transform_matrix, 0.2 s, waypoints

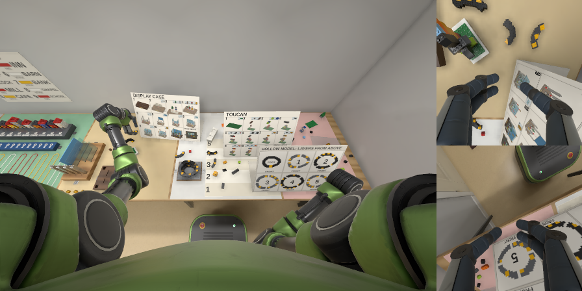R 223 -499 133, 0 0 -100, 38 93 0, 24, tips 0 -21 146, 12 20 147, -12 20 147. L 649 517 135, 5 2 -100, 100 0 5, 35, tips 0 27 145, 12 -25 146, -12 -26 147. Base. Head 0 59. Camera 101 1 854, 51 0 -86, 0 -100 0
right matrix: -0.926 0.378 0.000 0.223 0.378 0.926 0.004 -0.499 0.002 0.003 -1.000 0.133; gripper: 0.024; thumb: 0.000 -0.021 0.146; index: 0.012 0.020 0.147; middle: -0.012 0.020 0.147
left matrix: -0.001 0.999 0.048 0.649 1.000 0.000 0.017 0.517 0.017 0.048 -0.999 0.135; gripper: 0.035; thumb: 0.000 0.027 0.145; index: 0.012 -0.025 0.146; middle: -0.012 -0.026 0.147
base: 0.000 0.000 0.000
head: 0.001 1.030

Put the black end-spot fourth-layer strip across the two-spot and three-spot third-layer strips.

right matrix: -0.927 0.376 -0.001 0.223 0.375 0.927 0.003 -0.499 0.002 0.003 -1.000 0.133
left matrix: -0.179 0.984 0.003 0.650 0.984 0.179 -0.004 0.517 -0.004 0.002 -1.000 0.127; thumb: 0.000 0.026 0.145
